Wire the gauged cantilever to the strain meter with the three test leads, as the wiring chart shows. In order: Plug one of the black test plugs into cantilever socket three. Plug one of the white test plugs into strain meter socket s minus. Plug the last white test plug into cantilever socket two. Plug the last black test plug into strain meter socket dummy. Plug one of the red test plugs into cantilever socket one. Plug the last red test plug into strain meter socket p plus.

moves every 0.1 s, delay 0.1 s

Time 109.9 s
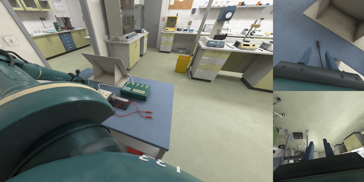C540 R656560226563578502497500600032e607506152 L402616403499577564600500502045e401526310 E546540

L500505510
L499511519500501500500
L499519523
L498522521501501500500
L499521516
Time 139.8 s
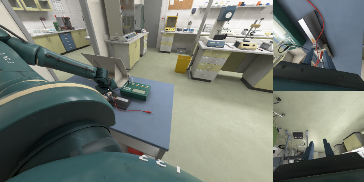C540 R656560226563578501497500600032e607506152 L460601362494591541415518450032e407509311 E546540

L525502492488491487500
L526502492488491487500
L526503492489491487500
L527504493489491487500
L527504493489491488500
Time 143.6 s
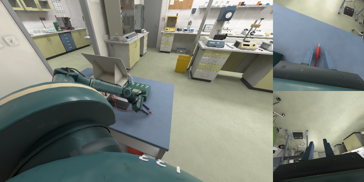C540 R656560226563578502497500600032e607506152 L524629346570571487482500402032e424552334 E546540

hold
L500502500500500500468
hold
hold
hold
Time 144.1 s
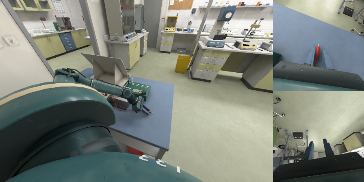C540 R656560226563578502497500600032e607506152 L525630346570570487482500402019e425553334 E546540

hold
hold
hold
hold
L500493501
L500482501
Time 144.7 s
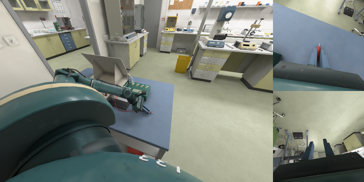C540 R656560226563578502497500600032e607506152 L525630346570570487482500402011e425553334 E546540

L500469502501501501500
L500462504503502503500
L500461507506505507500
L499465510509508511500
L499470513511510512500
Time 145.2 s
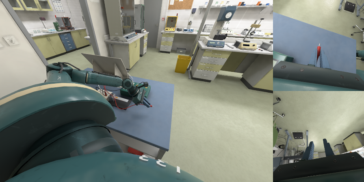C540 R656560226563578502497500600032e607506152 L525612349564576489477505403011e422546333 E546540

L499474515512510513500
L499476517512509513500
L499477518512509513500
L499480519512510512500e517501510
L500482520512510512500e520500511
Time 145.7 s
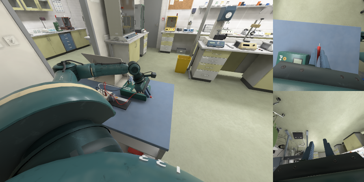C540 R656560226563578501497500600032e607506152 L524599357543590498457518411011e427547337 E546540

L500483521512510513500
L500485522511509513500
L500487523512509513500
L500488524512509513500
L500489524512510513500
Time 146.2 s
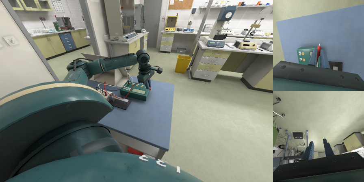C540 R656560226563578501497500600032e607506152 L524591369522597512438524425011e439547342 E546540

L500491524512510512500
L500493524512509512500
L501494524512509513500
L501495523512510513500
L501497522512510512500
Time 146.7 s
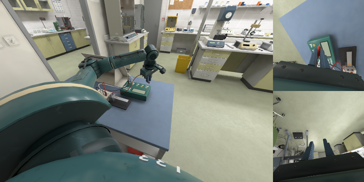C540 R656560226563578501497500600032e607506152 L524586382503595531421521443011e450546346 E546540

L500500522512509512500
L500503522512509513500
L501505520512510513500
L501507519512510512500
L501511517512509512500e508500501
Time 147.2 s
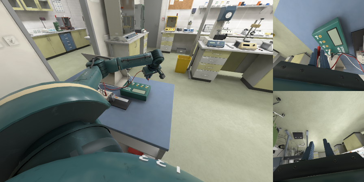C540 R656560226563578502497500600032e607506152 L524588393490585551408511462011e457547347 E546540

L501515516512509512500
L501520514510508510500
L500525512507506508500
L501525507504504504500
L501523503
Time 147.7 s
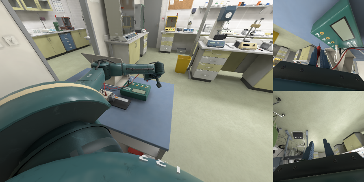C540 R656560226563578502497500600032e607506152 L525597401483572567403499477011e461549347 E546540

L500517501
L500511500
L500506500
L500504500
hold
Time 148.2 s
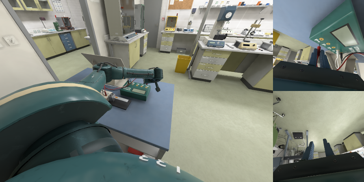C540 R656560226563578502497500600032e607506152 L525604401484572568403500477011e462552347 E546540

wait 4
L499501499
L498502497
L498504497
L499505499
L499507500
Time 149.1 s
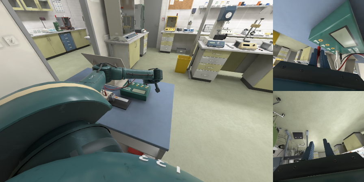C540 R656560226563578502497500600032e607506152 L524605401484572567403500477011e461553347 E546540

L500507500
L500507500
L500507500
L500507500
L500507500
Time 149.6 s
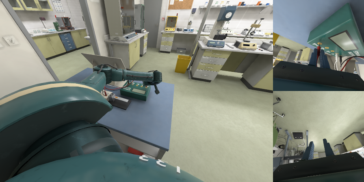C540 R656560226563578502497500600032e607506152 L524609400484572567403500477011e462554346 E546540

L500506500
hold
L500503500
hold
L500503500
L500506500500500500500
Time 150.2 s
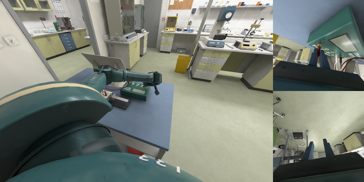C540 R656560226563578502497500600032e607506152 L524610401484572568403500477011e462555346 E546540

L500510500
L500513500500500500500
L500515500500500501500
L500517500
L500514500
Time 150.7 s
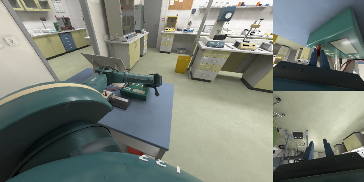C540 R656560226563578502497500600032e607506152 L524612401483569570403500477011e463556346 E546540

hold
hold
L500510500
L500505500496501499500e498496501
hold
L500504500
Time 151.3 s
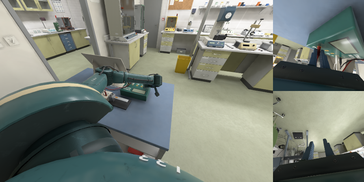C540 R656560226563578502497500600032e607506152 L524612401483570570403500477011e463556346 E546540

L500504500498500500500
hold
hold
L500502500
L500499500498500500500
hold
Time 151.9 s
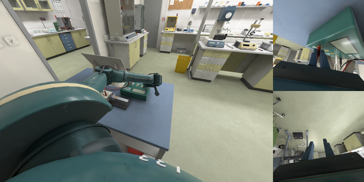C540 R656560226563578502497500600032e607506152 L524612401483571569403500477011e463555346 E546540

hold
hold
hold
L500499499500500500518
hold
hold
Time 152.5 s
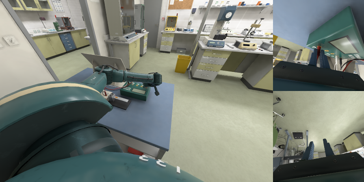C540 R656560226563578501497500600032e607506151 L524612400483572568403499477013e462555346 E546540

hold
L500499499
L501493494
L503485487
L505477480
